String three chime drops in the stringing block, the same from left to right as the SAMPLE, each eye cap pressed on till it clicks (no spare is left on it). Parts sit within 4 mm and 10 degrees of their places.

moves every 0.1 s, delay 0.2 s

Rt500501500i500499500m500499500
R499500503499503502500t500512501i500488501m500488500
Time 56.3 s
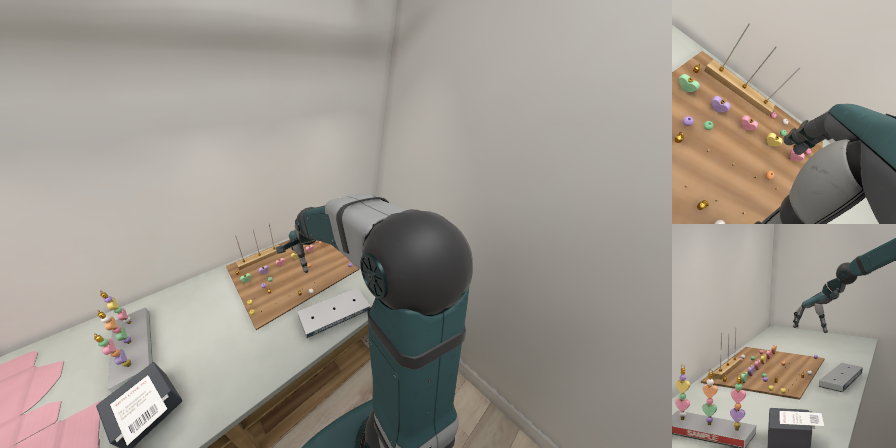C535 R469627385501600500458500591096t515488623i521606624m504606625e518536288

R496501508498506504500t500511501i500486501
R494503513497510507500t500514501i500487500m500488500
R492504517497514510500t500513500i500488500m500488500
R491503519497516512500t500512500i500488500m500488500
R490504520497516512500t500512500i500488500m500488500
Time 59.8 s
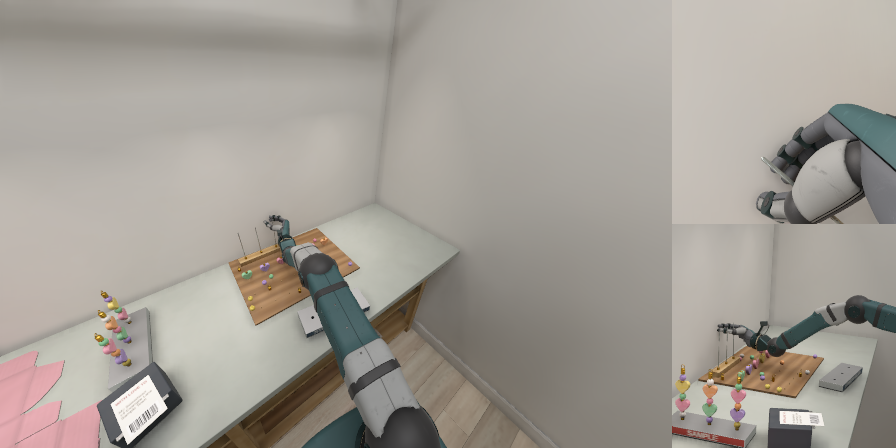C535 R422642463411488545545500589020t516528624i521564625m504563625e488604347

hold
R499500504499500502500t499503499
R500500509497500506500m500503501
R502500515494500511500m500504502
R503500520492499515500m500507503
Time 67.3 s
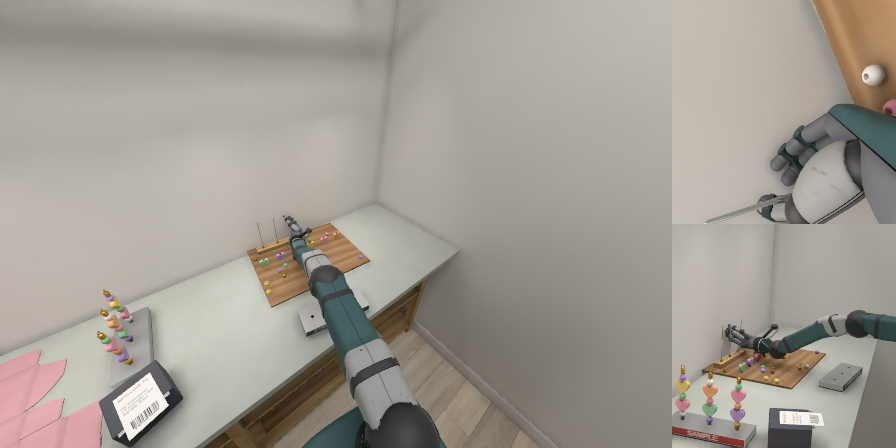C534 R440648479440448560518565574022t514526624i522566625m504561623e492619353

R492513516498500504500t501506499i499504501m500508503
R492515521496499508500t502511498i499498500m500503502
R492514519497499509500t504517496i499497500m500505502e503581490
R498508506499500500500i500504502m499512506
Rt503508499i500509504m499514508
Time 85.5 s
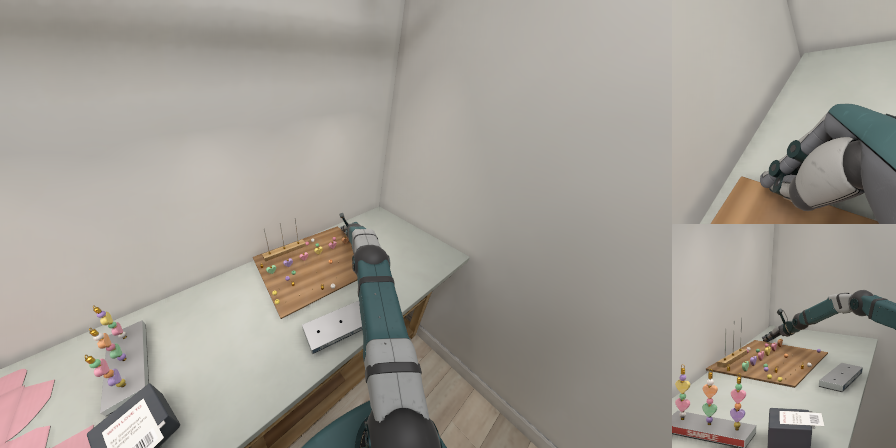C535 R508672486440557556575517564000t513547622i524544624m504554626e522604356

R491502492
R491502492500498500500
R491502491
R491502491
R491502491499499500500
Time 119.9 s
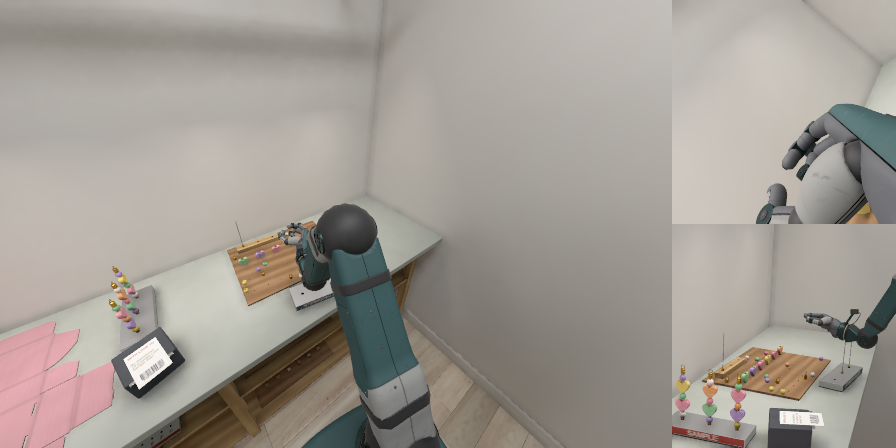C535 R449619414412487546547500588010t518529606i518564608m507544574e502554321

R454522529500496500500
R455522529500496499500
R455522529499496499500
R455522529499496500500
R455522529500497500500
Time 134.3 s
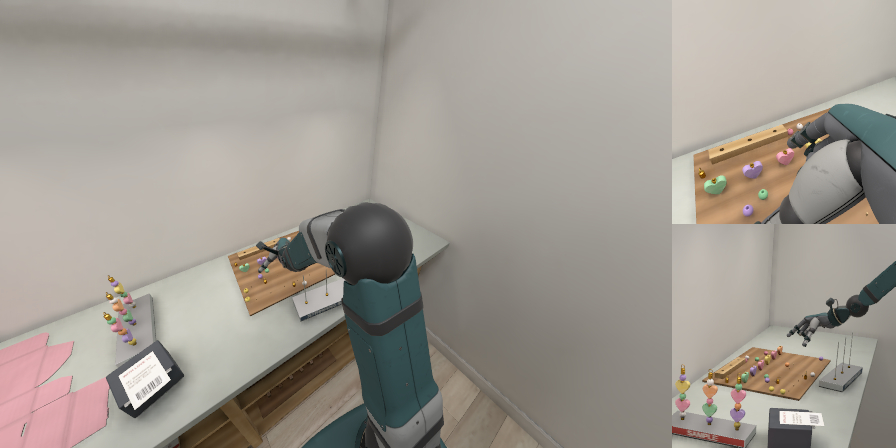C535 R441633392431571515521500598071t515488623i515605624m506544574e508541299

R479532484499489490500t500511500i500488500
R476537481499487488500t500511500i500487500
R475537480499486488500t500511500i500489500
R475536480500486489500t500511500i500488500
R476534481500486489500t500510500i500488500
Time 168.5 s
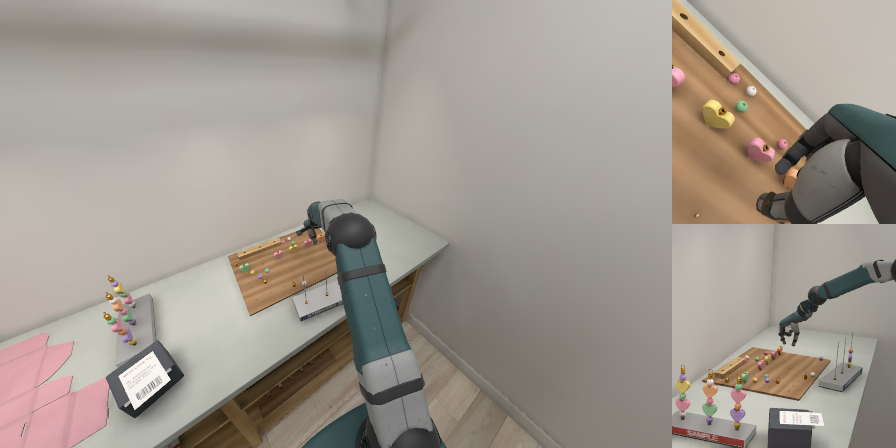C535 R473655444513599505455501589012t515528625i515567625m506543574e506568337

R493506510503496498500
R498501503502499500500
hold
hold
hold
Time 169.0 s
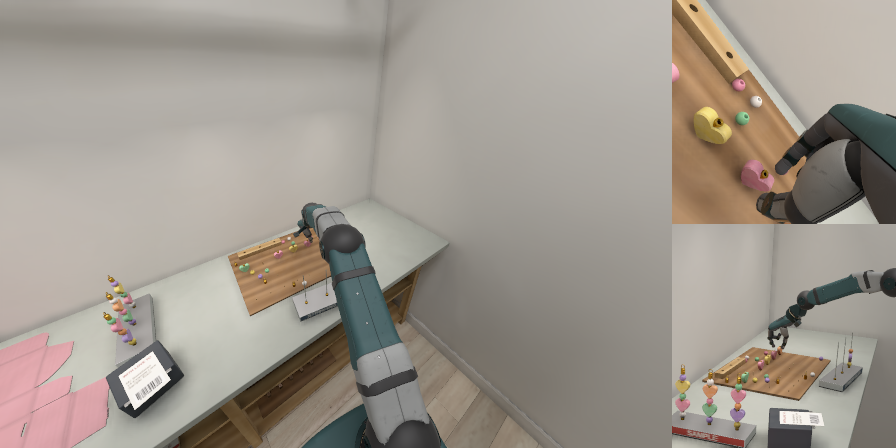C535 R468659451518598511446500584012t515528625i515567625m506543574e502579343

hold
R497505505
R494510509
R494515509
R496514505500499500500
R498514502
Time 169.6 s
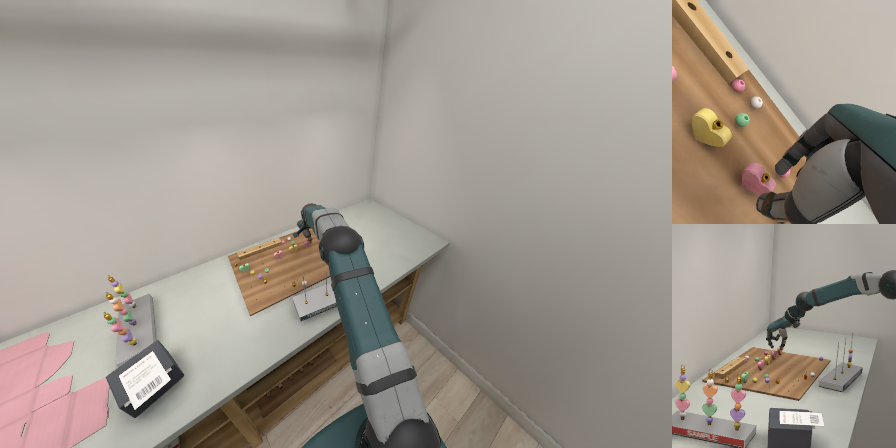C535 R467661453517598511446500584012t515528625i515567625m506543574e502582345

R499513501
R500509500
hold
hold
Rt500506500i500495500
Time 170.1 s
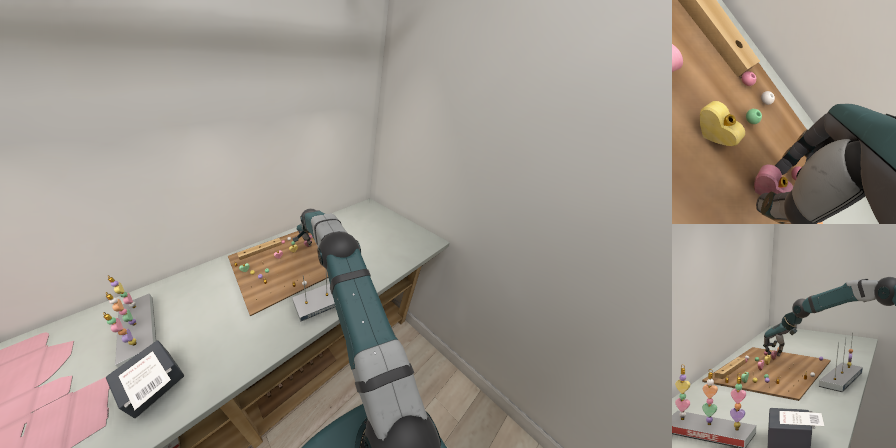C535 R466668455518598511445500584012t515528625i515567625m506543574e501587347

hold
Rt500506500i501494500
Rt500505500i501494500
Rt500505500i501494500
Rt500502500i500498500
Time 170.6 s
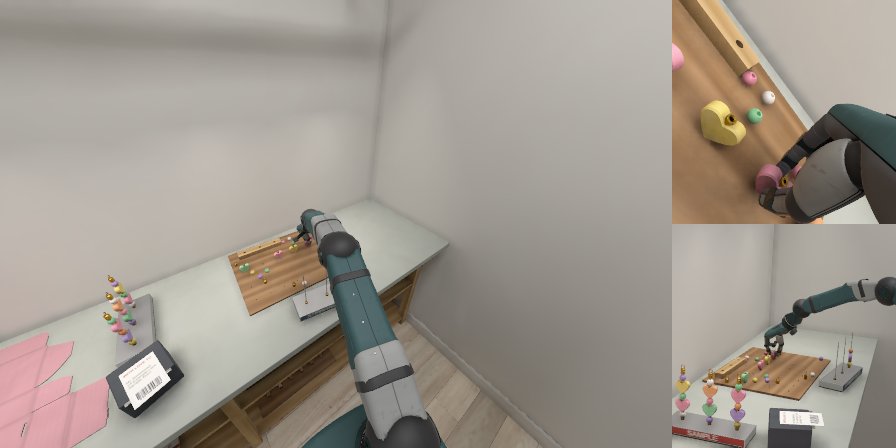C535 R466668455517598511445500584004t515533625i515562626m506543574e501587347

Rt500505498i500496498m500500499
Rt501506498i501495498m500500497
Rt500508498i501493498
Rt500507498m500500497
Rm500500497
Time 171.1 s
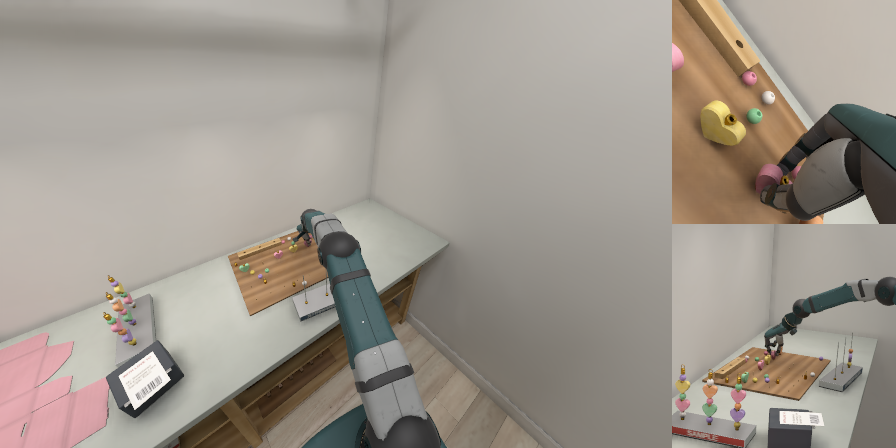C535 R466668455517598511445500584001t515535625i516559626m507543572e501587347

Rm500500497
hold
R500498500i501493498m500501498
R500488500
R501476499
R505468493500501500500
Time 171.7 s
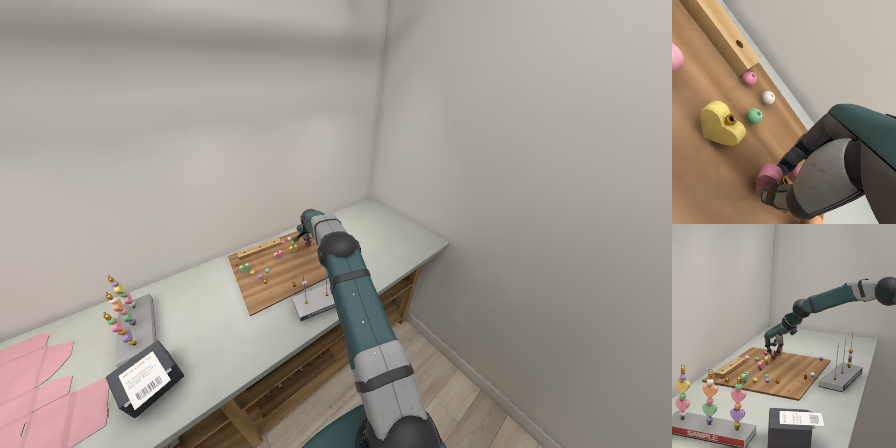C535 R466667454517598511445500584001t515536625i516559626m507544568e501587347

R511467484
R519470471500502500500
R526474461
R530477456499503500500
R532478455499503500500
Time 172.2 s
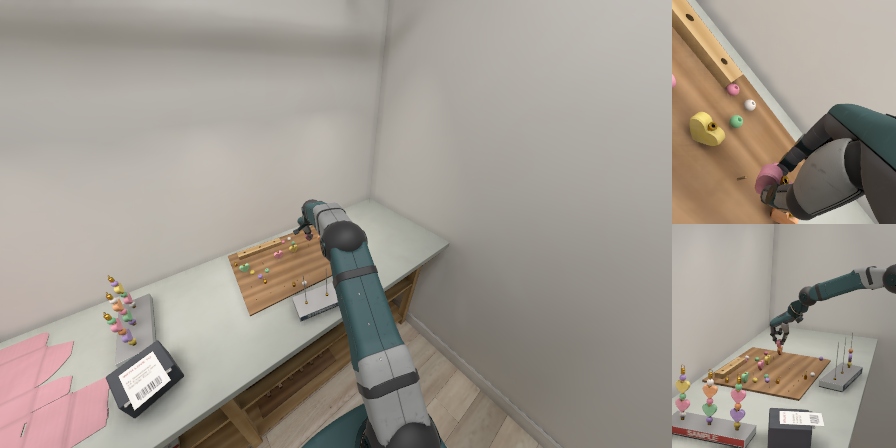C535 R470653448517598512446499584001t515536625i516559626m507545567e504573340

R531478455499503500500
R531478454499503499500
R532478454499503499500
R532478455499504500500
R532478455499504500500
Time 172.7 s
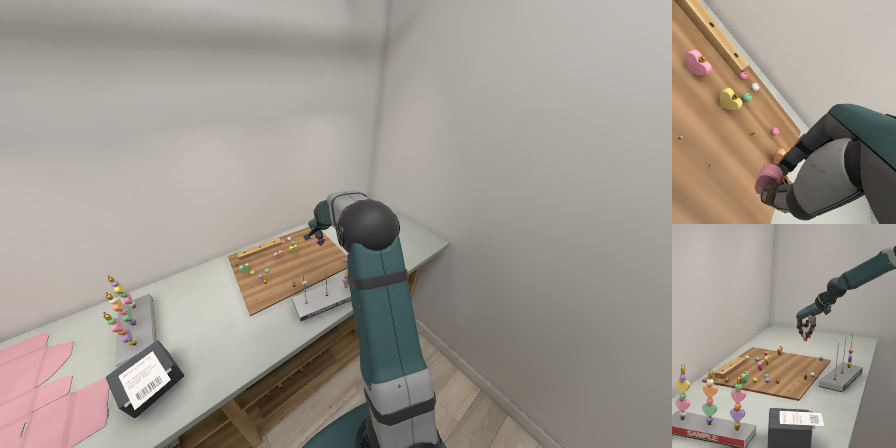C535 R485642425518598511451499587001t515536625i516559626m507545567e513550320

R532478455498504500500
R532478455498505499500
R531479457499505500500
R527482463499504500500
R521486472499503499500
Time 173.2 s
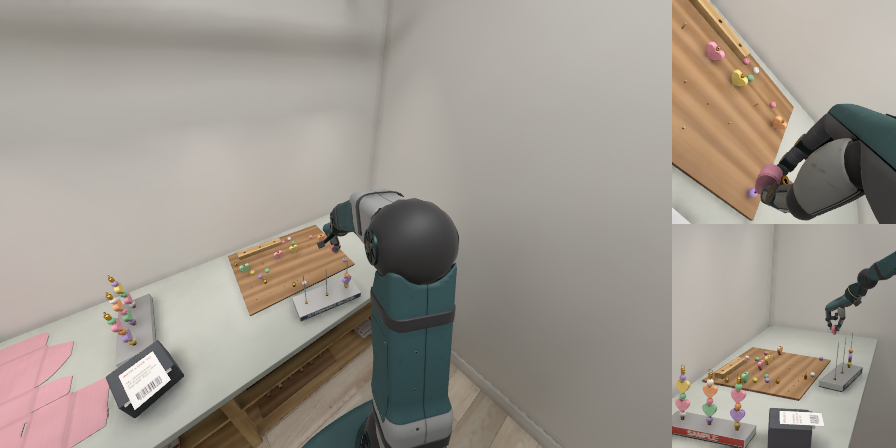C535 R499632404518598510456499590001t515536625i516559626m507545567e521538295

R513492485499502499500
R506497495
hold
hold
hold
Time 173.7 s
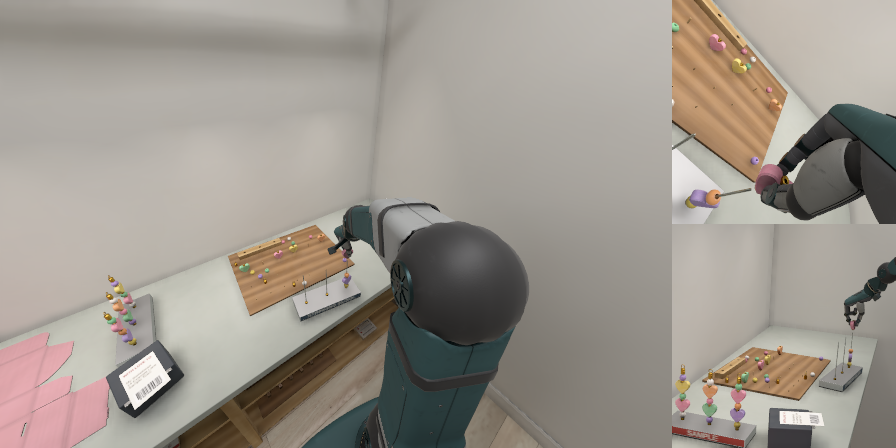C535 R509625389519598509461499592001t515536625i516559626m507545567e524535281

hold
R500501500501500500500
R500502500502499499500
R500503499503498499500
R500503499504498499500
R500503498504498499500
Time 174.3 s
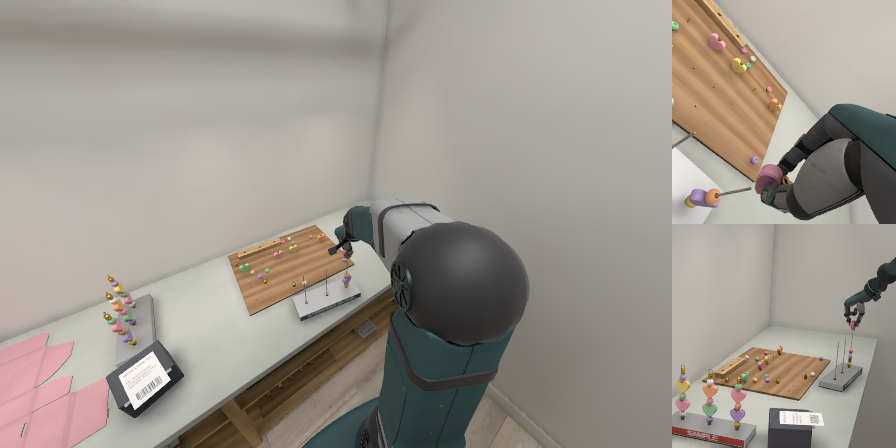C535 R509625389520598510461499592001t515536625i516559626m507545567e524535281

R500503499503498499500
R500505499
R500508500
R500514500t502506498m500500499
R500519500
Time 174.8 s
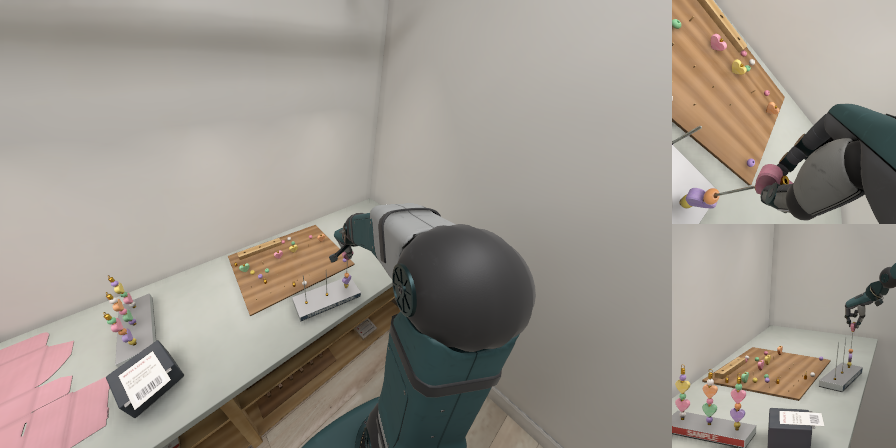C535 R509627389521597515458495590001t515536625i516559626m507545567e524535279

R500520500501498499500
R499517500502496497500
R499511499503492494500
R499505498503489491500
R499502498504487489500
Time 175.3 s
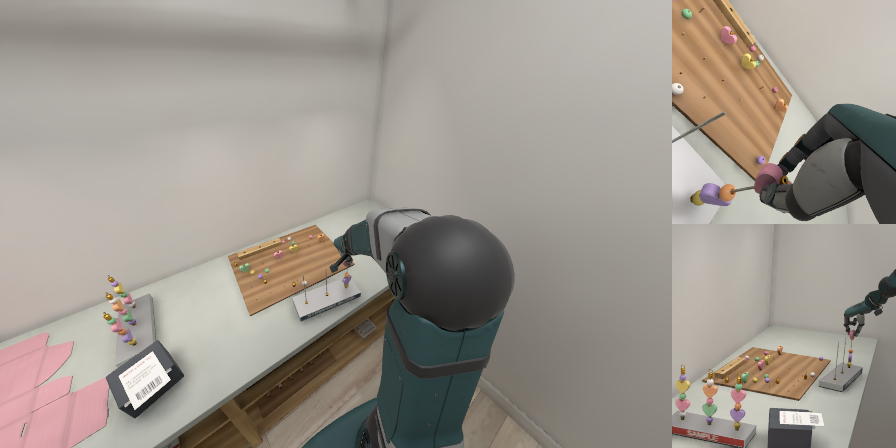C535 R509635389522596517455495589001t516535624i516559626m507545566e523536284

R498502498505486489500
R498503498506486489500
R499503498507487489500
R499509498506490491500
R499514499504493494500t499507498
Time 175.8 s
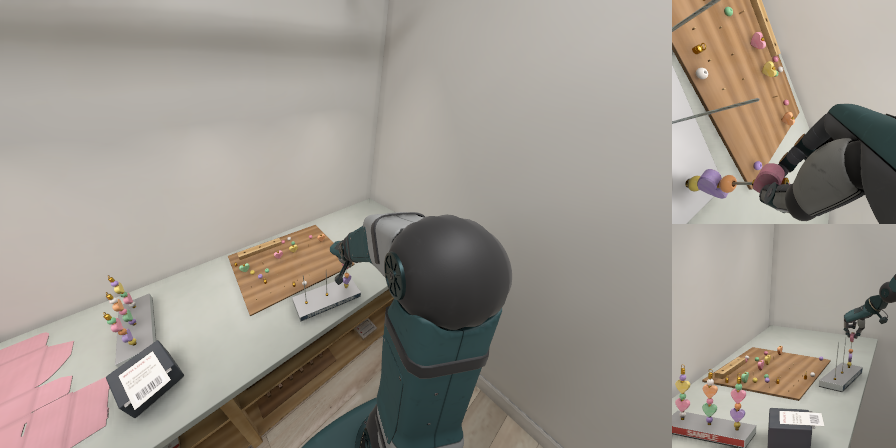C535 R509637389534589531436498577001t516535624i516559626m507545566e523536284

R500517500502496497500
R500515500
hold
R500503500500500500500
hold
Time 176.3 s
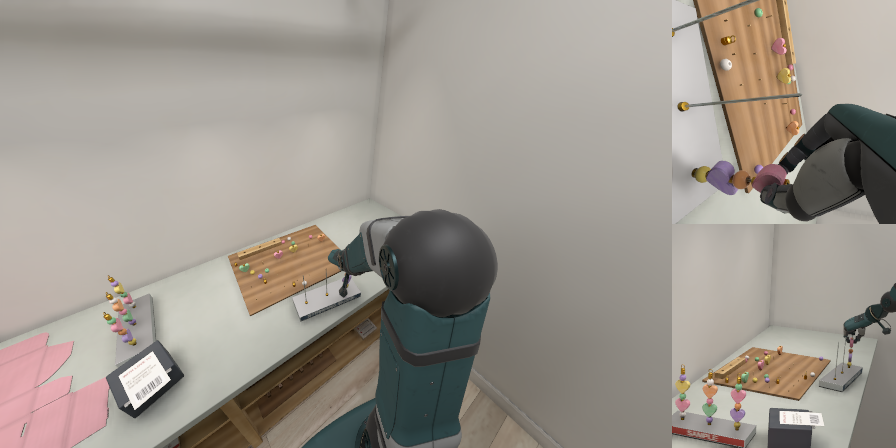C535 R509643389539583540428500569001t515535624i516559626m507545566e522536287

hold
Rt500505499i501495499
Rt500502500i500498500
Rt500499500i500501500
Rt500497500i499503500
Rt500495499i499505499
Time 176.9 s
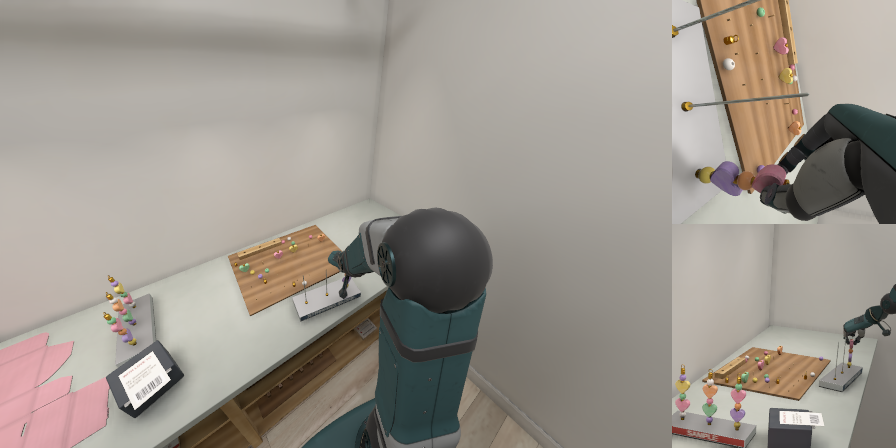C535 R508644389539583540428500569002t515535625i516560626m507545566e522536288

Rt500493499i499507499m500500502
Rt500495500i500505500m500501503
Rm500499506
R500498500t500497500i500502500m500498504
R500486500t500498500m499499504
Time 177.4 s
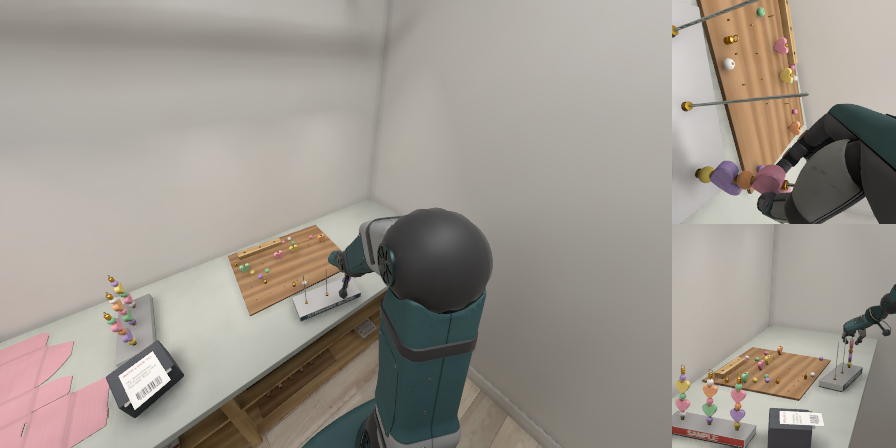C535 R509644389539583540428500569012t515528624i515566625m507545568e522536288

R499473500
R492462502500498500500m500500502
R483461505500496500500m500500501
R468480509500492499500
R456505512501490499500
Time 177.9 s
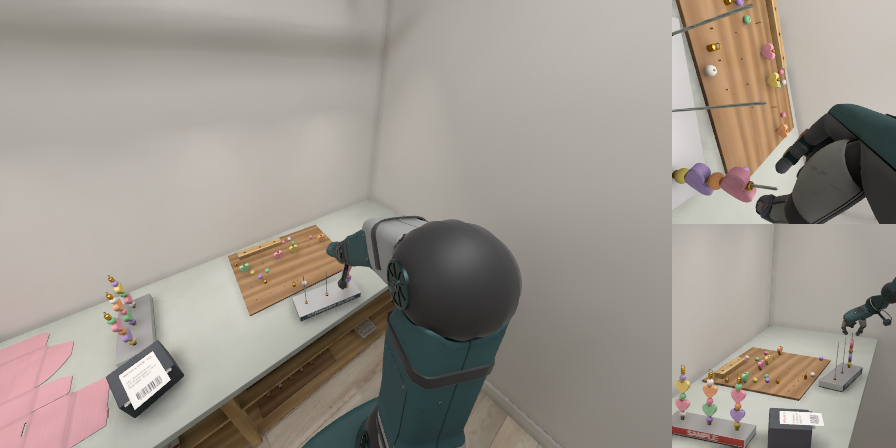C535 R506632390538583541427500568015t515526624i515568625m506543574e523535282

R449521514501489500500
R448525514501489500500
R448525513501489500500
R447526513502490500500
R447526513502490500500
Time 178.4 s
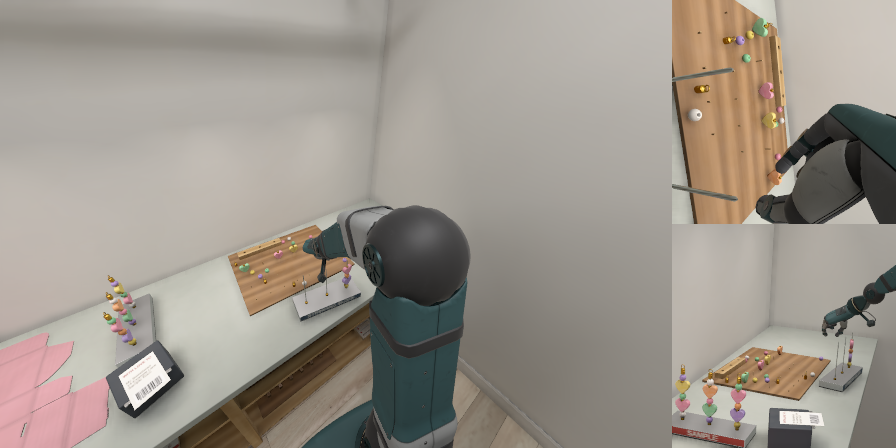C535 R484636396532582548416501554015t515525624i515568625m506543574e518537290

R447526512501491500500
R447525512501491500500
R447525513502491500500
R447526513502492500500
R447526512502492500500
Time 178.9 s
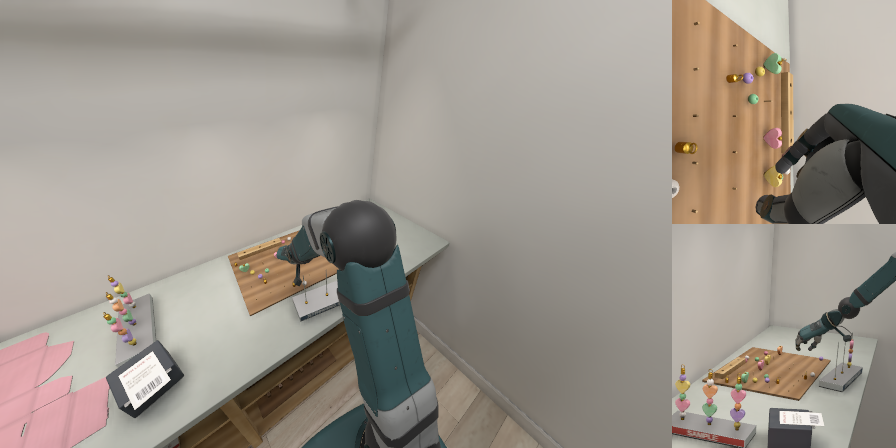C535 R459649404524581554408501540015t515525624i515568625m506543574e506545307

R448526512502493500500
R450525512502493501500
R456521510501494501500
R466516508501496500500
R481509504
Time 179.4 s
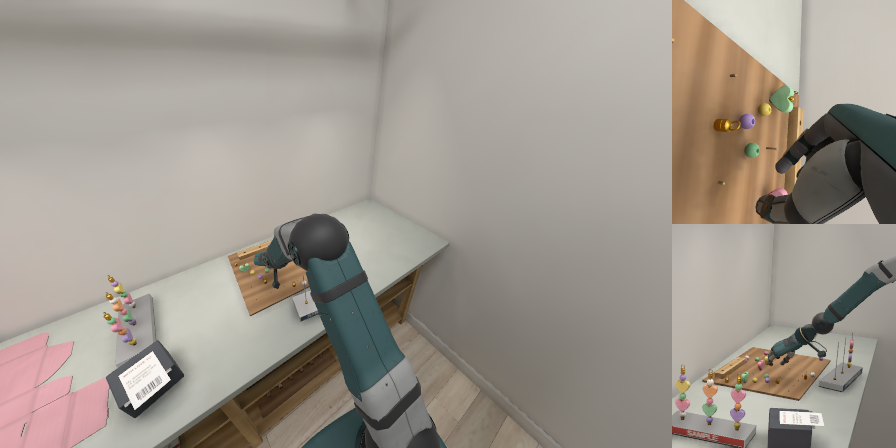C535 R433662411517579558404500528015t515525624i515568625m506543574e492558320

R492504500501499501500
hold
hold
hold
hold
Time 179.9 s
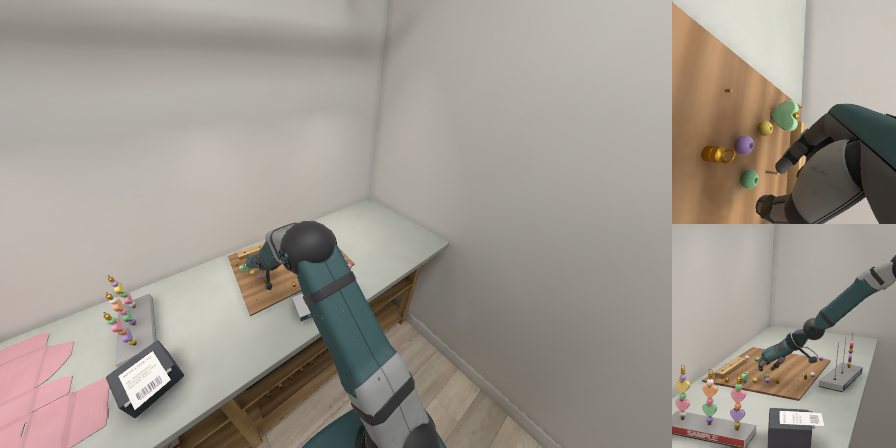C535 R426665413515579560403500525015t515525624i515568625m506543574e487564323

R500507501
R499514501
R499517501
R500514500
R501509500
hold
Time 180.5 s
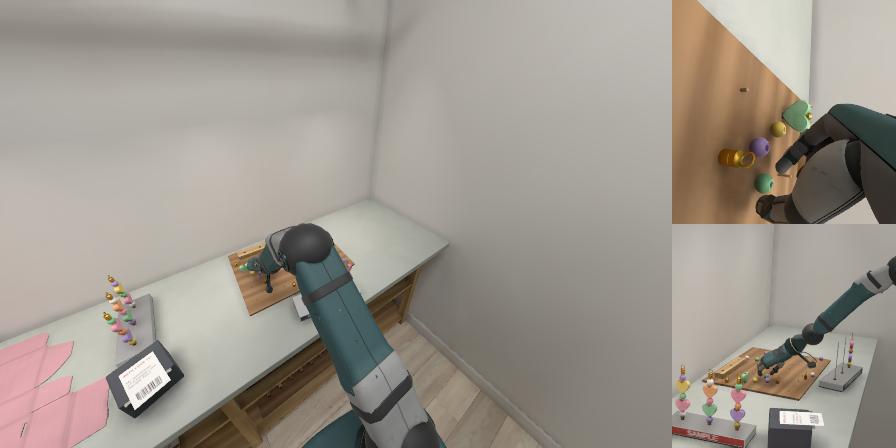C535 R426670413515579560403500525015t515525624i515568625m506543574e486566325

hold
Rt500505500i500495500
hold
Rt500505500i500495500
Rt500504500i500495500
Rt500504500i500495500
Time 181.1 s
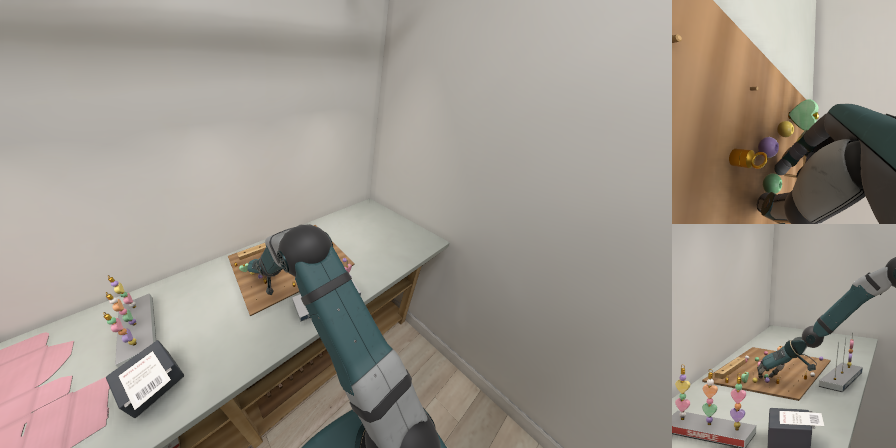C535 R426672413515579560403500525010t515529624i515565626m506543574e485567326

Rt500504500i501494500
Rt501502499i501497499
Rt501505498i501495498m500500497
hold
Rt500507498i500494498m500500497
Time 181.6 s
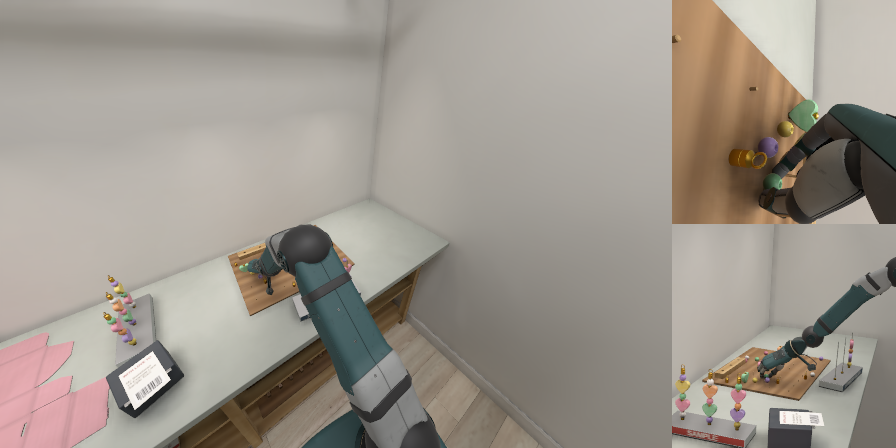C535 R426672413515579560403500525005t515532625i515561626m506543574e485567326

Rm500500497
hold
Rt501506499i501494499m500500497
R500498500
R500489500
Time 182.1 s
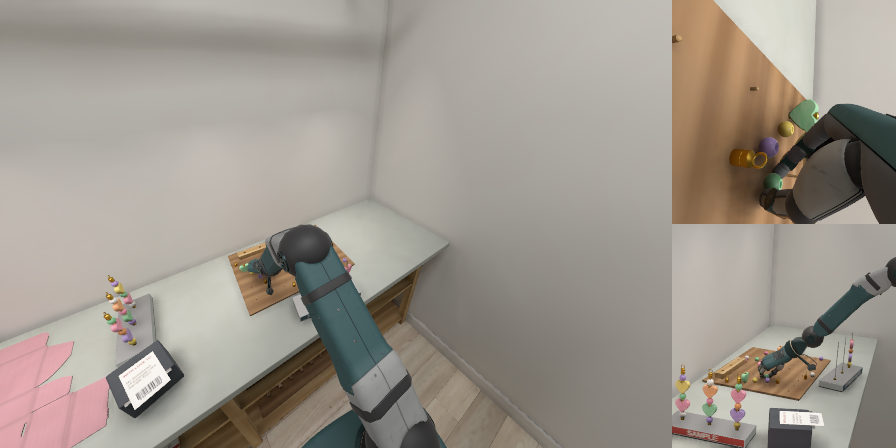C535 R426672413515579560403500525005t515532624i515560625m506544570e485567326

R502478499
R514469496500501500500m500500499
R528468492500503500500
R538468489500504500500
R543470488499505500500
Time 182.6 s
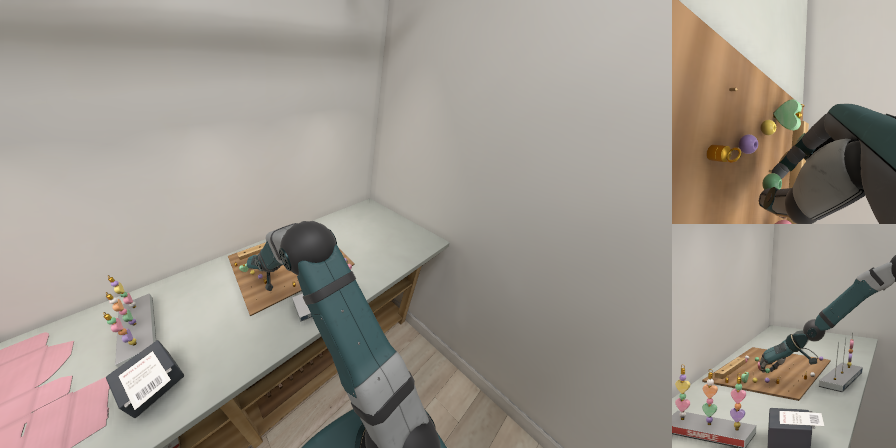C535 R428664412516579560403500526005t515532624i516560626m506544567e488562323

R546473488499506500500
R548476488499506500500
R550479488500507499500
R551481488500507499500
R551482488500508499500
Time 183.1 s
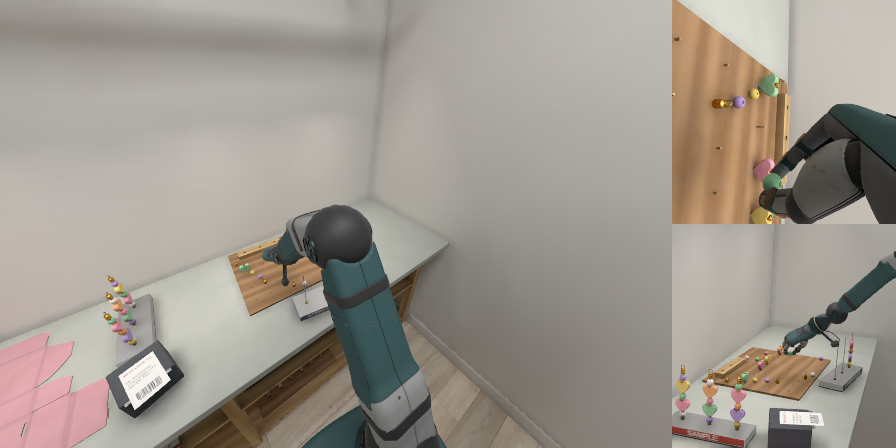C535 R449650406520579558406499534005t515532624i516560626m506544567e501548311

R551482487499508500500
R552483487499509500500
R553483487500509499500
R553484488500509499500
R552484488500510499500
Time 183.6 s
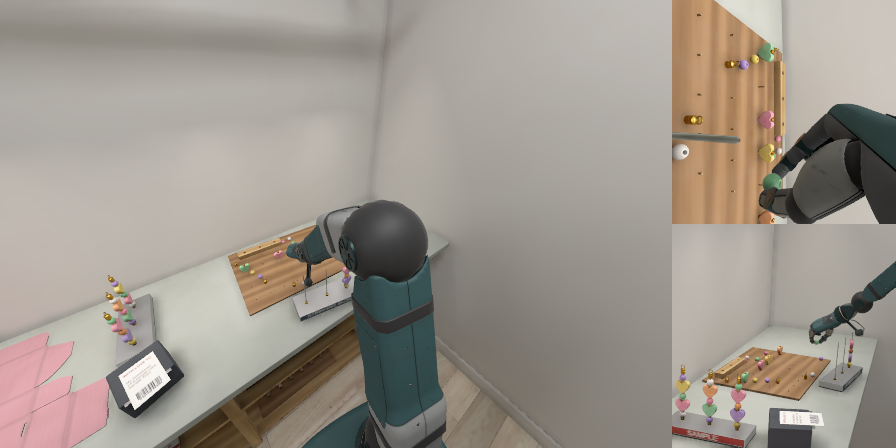C535 R472641399527579555411499545005t515532624i516560626m506544567e514539297

R552483488499510500500
R551484488499510499500
R544486490500509499500
R534490493500507500500
R520494497500505500500
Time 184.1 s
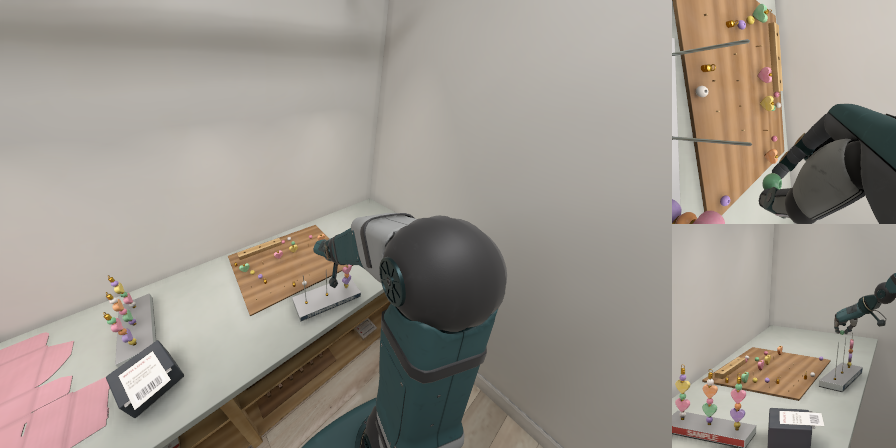C535 R497633392536579550419500559005t515532624i516560626m506544567e522535282

R510498499
hold
hold
hold
hold
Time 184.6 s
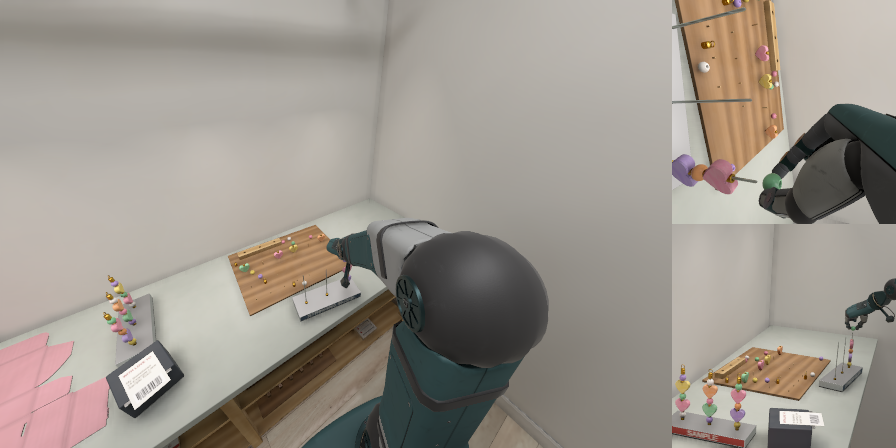C535 R508629389540579547424500565005t515532624i516560626m506544567e524535277

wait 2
R500503500
R499506500
R499508500
R500508500
R500510500
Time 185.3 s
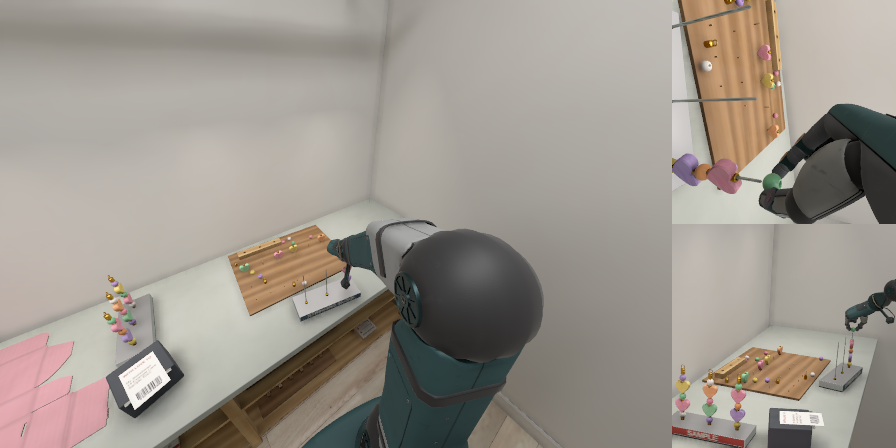C535 R508631389540579547424500565005t515532624i516560626m506544567e524535277

R500513500
R500515500
R500514500
R500508500
hold
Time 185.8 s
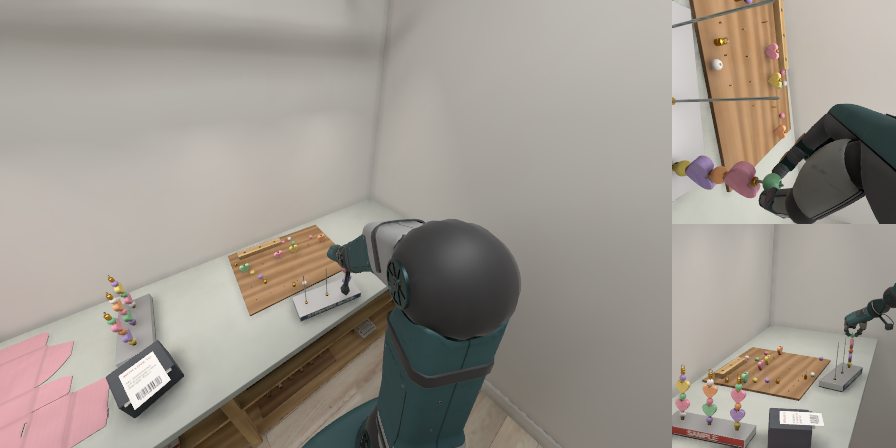C535 R508637389540579547424500565005t515532624i516560626m506544567e523535282

Rt502507499
hold
R500500500t501505499i500495499
Rt500501499i500498499
Rt499499500i500501500
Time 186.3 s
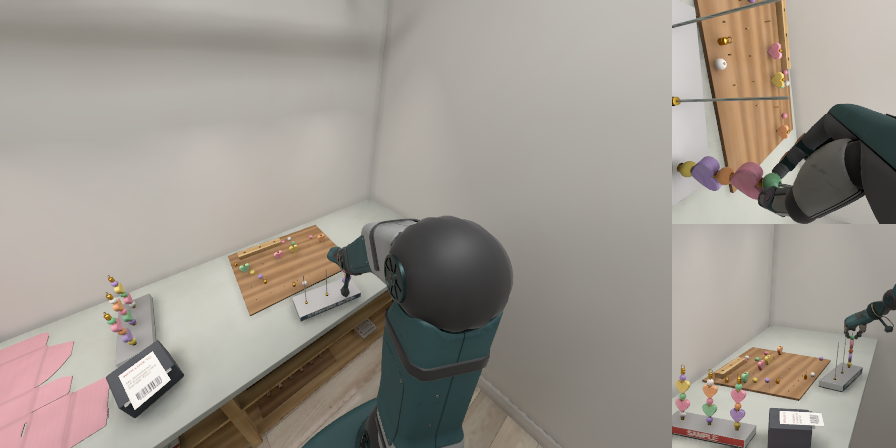C535 R508638389540579547424500565005t516532625i516560626m506544567e523535283

Rt499497500i500503500
Rt500495500i500505500
Rt500493499i500508499m500500502
Rt500496500i500506500m500500505
Ri500503500m500500505
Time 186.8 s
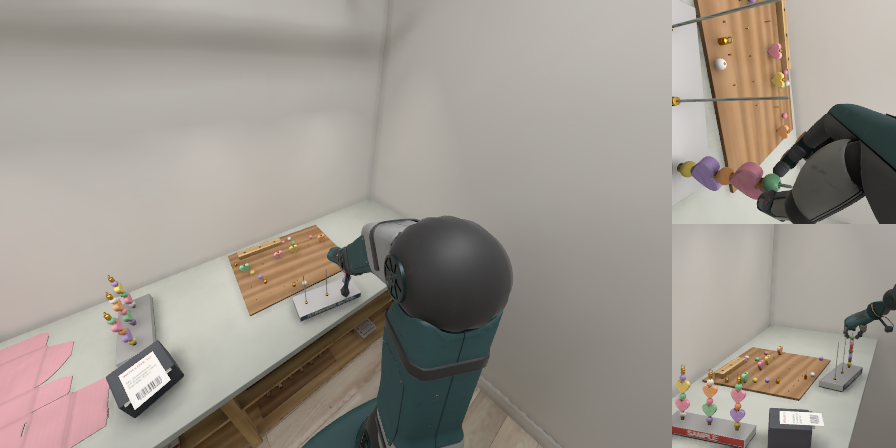C535 R508638389540579547424500565011t515528625i516564626m506544567e523535283

R499498499m500500505
R495488496500499500500t500501500m500500502
R488478493499498501500t500505500i500495500m500500502
R474473495496497503500t500506499i500495499m500500501
R461477499493498506500t500503500i500496500
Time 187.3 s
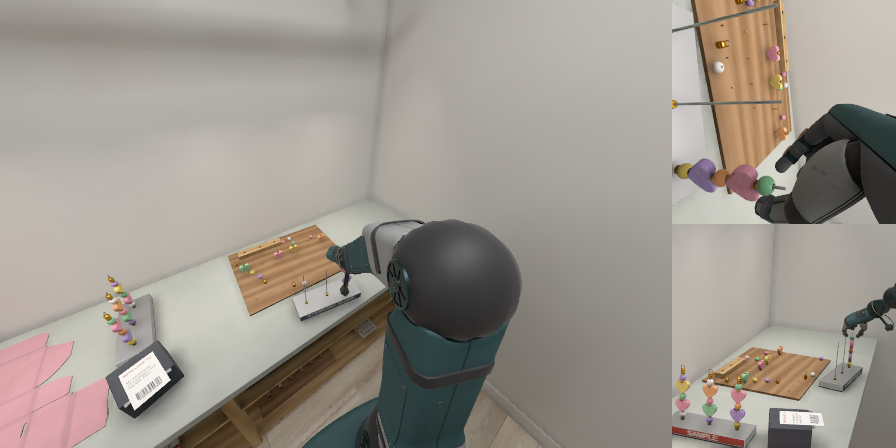C535 R508636388540579547424500565016t515525625i516569626m506543573e523535281

R452490506491499509500t500504499i500496499
R447504510490501510500t500499500i500501500
R446516512489503510500t500499500i499500500
R448522511489504510500t500499500
R449526510490505510500
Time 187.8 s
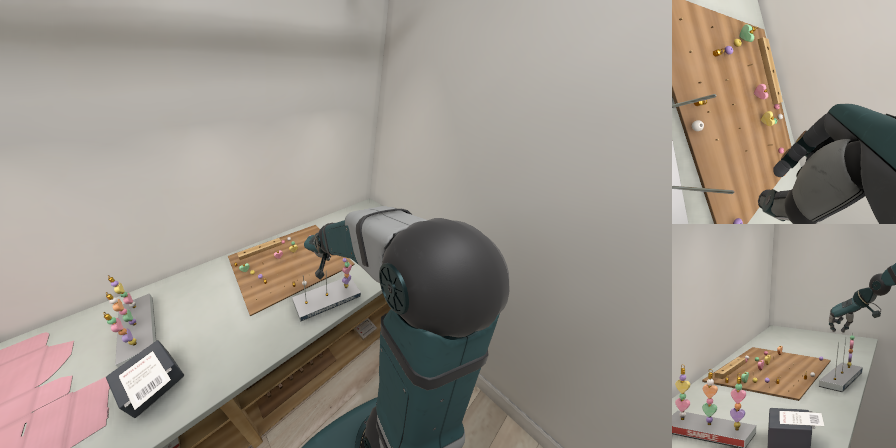C535 R486630390528589536423499564008t515530624i516564625m506543574e521535282

R450528510491506511500
R450530510492508511500
R451530510492508511500
R452530509492509511500
R452530509493509511500
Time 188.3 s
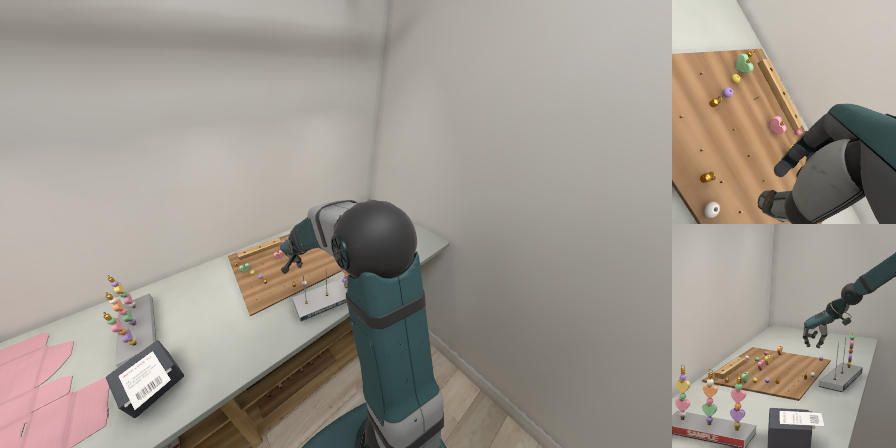C535 R461644395515597518431497572009t515530624i515564625m506543574e510541301

R452530509493510511500
R454529510494510511500
R461525508495509510500
R470520506497507508500
R483511503498504505500
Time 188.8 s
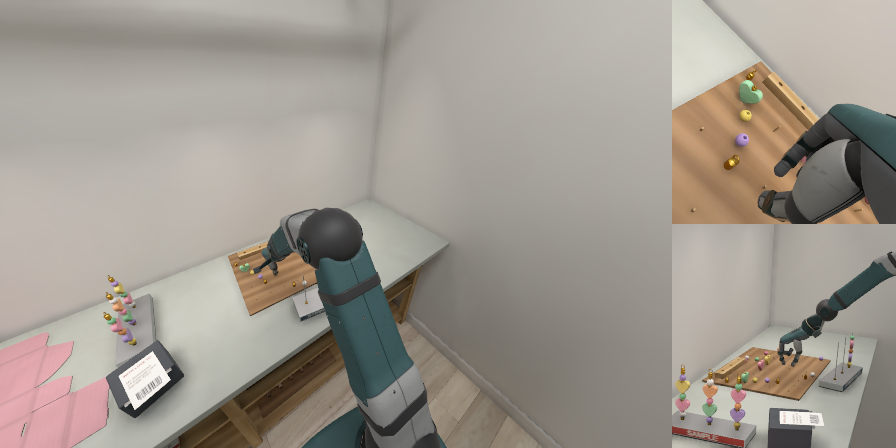C535 R439657399500600504443497582009t515530624i515564625m506543574e497552316

hold
hold
hold
hold
R496507498
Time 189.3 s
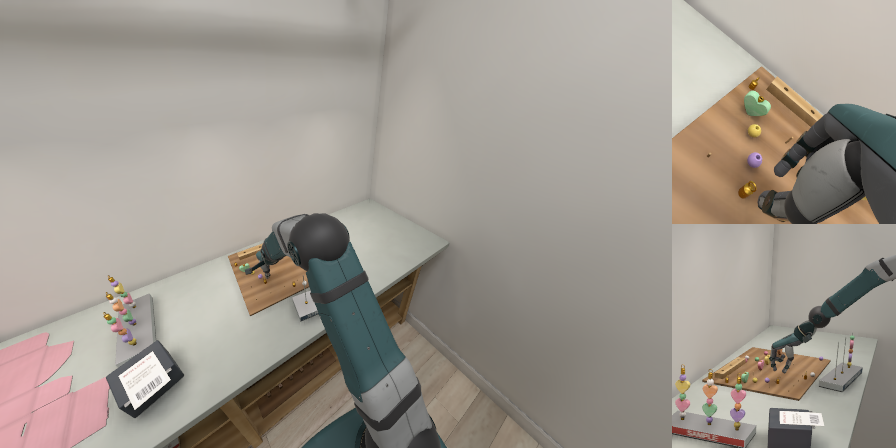C535 R431662401493600501449496586009t515530624i515564625m506543574e492557320

R493513496500499500500
R494517496
R497515498501499500500
R499509499
hold
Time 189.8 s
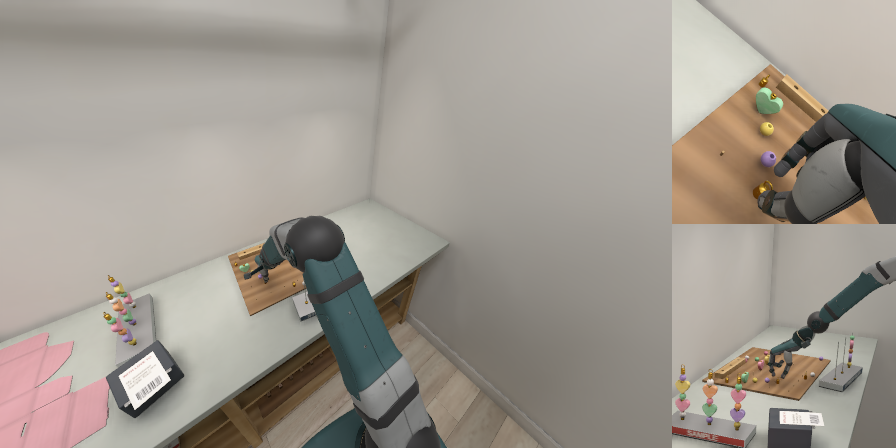C535 R429667399493600501448496585009t515530624i515564625m506543574e490559321

hold
Rt500504500i501495500
hold
Rt500504500i501495500
Rt500503500i501495500
Rt500503500i500495500
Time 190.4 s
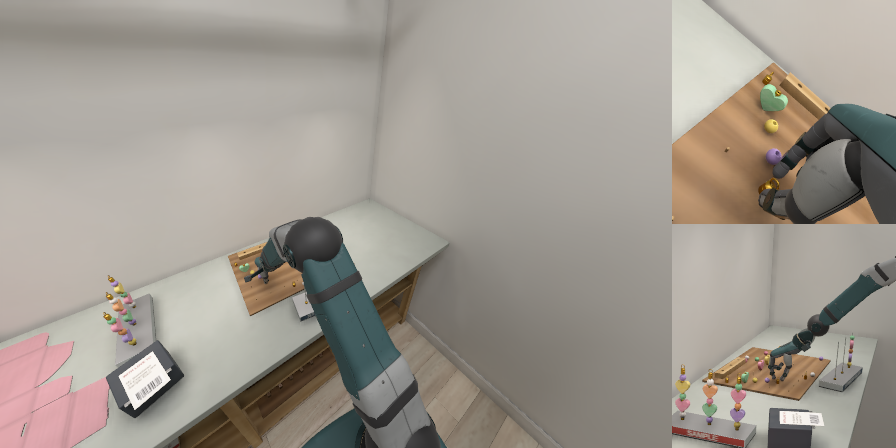C535 R429669399493600502448495585005t515532624i516561626m506543574e489560321

Rt500503500i500495500
Rt499503500i500495500
Rt500503500i501495499
Rt500499500i501498499
Rt501504499i501495498m500500499
